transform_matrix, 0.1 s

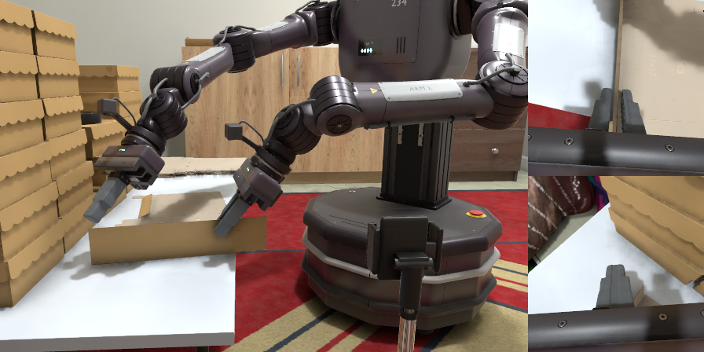R 814 -122 417, 73 12 -67, 7 -99 -10, 0. L 640 -27 372, 46 -40 -79, -59 -80 6, 12. Camera 1114 491 616, -73 -65 -22, -66 75 0
right matrix: 0.675 0.066 0.735 0.814 -0.029 -0.993 0.115 -0.122 0.737 -0.099 -0.668 0.417; gripper: 0.000
left matrix: 0.659 -0.593 0.462 0.640 -0.439 -0.803 -0.404 -0.027 0.611 0.064 -0.789 0.372; gripper: 0.012

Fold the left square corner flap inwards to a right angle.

right matrix: 0.676 0.065 0.734 0.813 -0.029 -0.993 0.115 -0.124 0.737 -0.099 -0.669 0.406; gripper: 0.001
left matrix: 0.658 -0.593 0.465 0.639 -0.440 -0.803 -0.402 -0.028 0.611 0.060 -0.789 0.372; gripper: 0.010
